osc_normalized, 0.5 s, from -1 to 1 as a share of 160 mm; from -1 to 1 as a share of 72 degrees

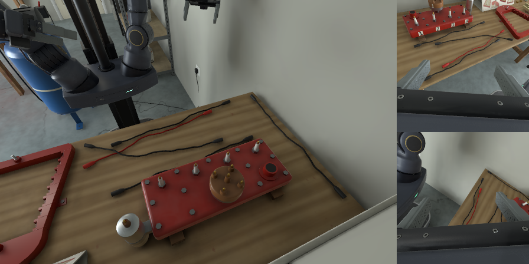R 400 -76 387, -18 84 -51, 83 41 38, 110. L 304 402 329, 66 -54 -52, -62 -78 3, 110. Base. Camera 1064 -2 628, -58 30 -76, 46 89 -1

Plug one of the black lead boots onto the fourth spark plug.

[-0.015, -0.015, 0.007, 0.000, 0.000, 0.000, -1.00, -0.014, -0.015, 0.011, 0.000, 0.000, 0.000, -1.00, 0.102, 0.095, -0.036]
